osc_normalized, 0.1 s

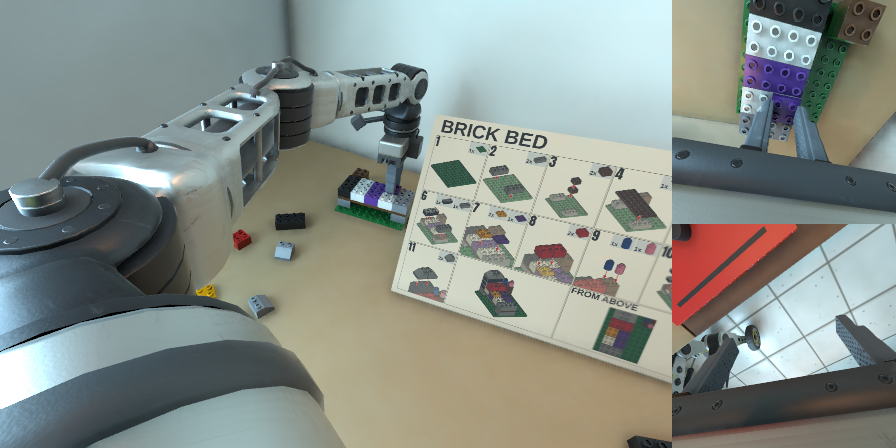R 378 -530 184, 0 0 -100, 0 -100 0, 110. L 542 489 70, 1 0 -100, 88 48 1, 25. Base. Head 54 40. Camera 89 69 468, 44 62 -65, 81 -58 0

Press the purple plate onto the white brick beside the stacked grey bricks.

[0.000, 0.000, 0.000, 0.000, 0.000, 0.000, -1.00, -0.001, -0.002, 0.003, -0.005, 0.001, 0.001, 1.00, 0.000, 0.000, 0.000, 0.000, 0.000]
